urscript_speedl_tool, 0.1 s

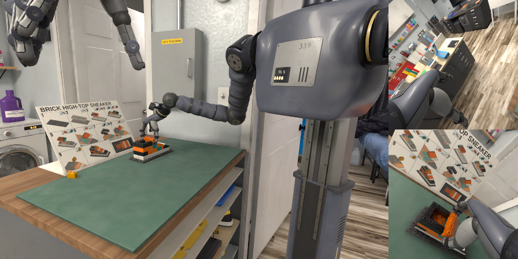R -212 271 1043, -5 100 -2, -85 -3 52, 60, tips 15 8 125, 24 83 126, 6 82 125, -10 42 58, -22 41 52. L -125 -27 275, 0 100 0, 84 0 54, 96, tips 15 12 123, 21 -106 124, 4 -106 125, -13 -107 122, -28 -104 102. Base. Camera 371, 0 21 98, 100 -2 0

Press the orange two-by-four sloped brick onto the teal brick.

speedl(in_tool([0.002, 0.002, 0.033, 0.00, 0.00, 0.00]), a=5) # right
rq_move(135) # right
set_thumb([0.000, 0.000, 0.000]) # right
set_index([0.000, 0.000, 0.000]) # right
set_middle([0.000, 0.000, 0.000]) # right
set_ring([0.000, 0.000, 0.000]) # right
set_little([0.000, 0.000, 0.000]) # right
speedl(in_tool([0.000, 0.000, 0.000, 0.00, 0.00, 0.00]), a=5) # left
rq_move(0) # left
set_thumb([0.000, 0.000, 0.000]) # left
set_index([0.000, 0.000, 0.000]) # left
set_middle([0.000, 0.000, 0.000]) # left
set_ring([0.000, 0.000, 0.000]) # left
set_little([0.000, 0.000, 0.000]) # left
set_base([0.000, 0.000, 0.00])
